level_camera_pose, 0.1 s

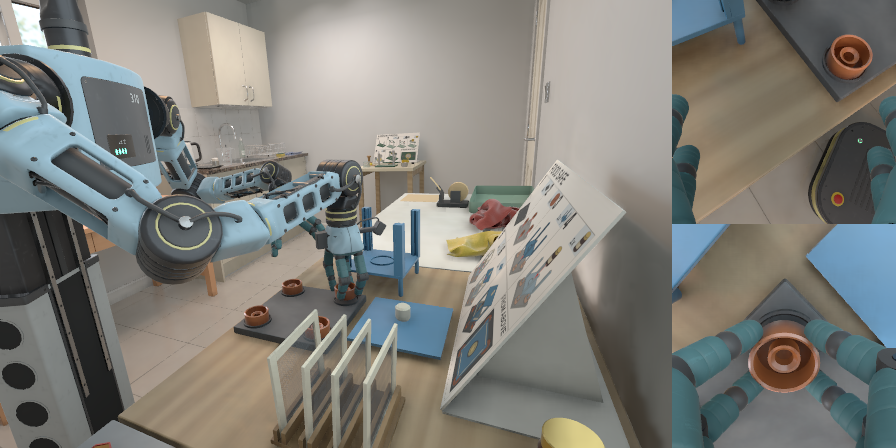R -1 308 641, 0 100 1, 35 1 -94, 24, tips 19 -20 130, 19 20 130, -19 21 130, -19 -20 130. L -103 269 818, 31 71 -63, -86 -7 -51, 112, tips 19 66 131, 19 -66 131, -19 -66 131, -19 66 131. Base. Camera 349, -2 26 96, 100 6 0
R500577410500600501535501406024t500500500i500500500m500500500r500500500 L474567454531571437414493449112t500500500i500500500m500500500r500500500 B500500500

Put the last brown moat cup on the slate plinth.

R500579410500600501535501406009t500506498i500490497m500490497r500510497
